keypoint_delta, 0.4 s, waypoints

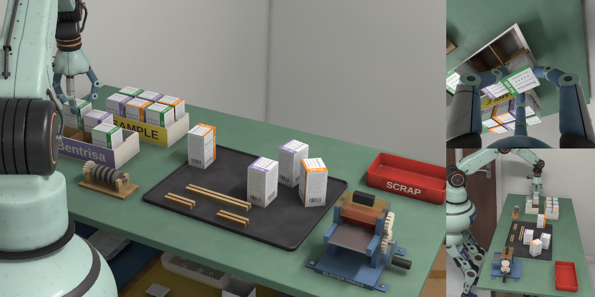R -370 731 1569, 0 100 1, -5 -1 100, 50, tips 0 -33 146, 29 16 146, -29 17 146. Base. Camera 843, 0 48 88, 100 0 0

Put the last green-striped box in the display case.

R498518501501499514502500484t500508498i491494497m509492497 B500500500
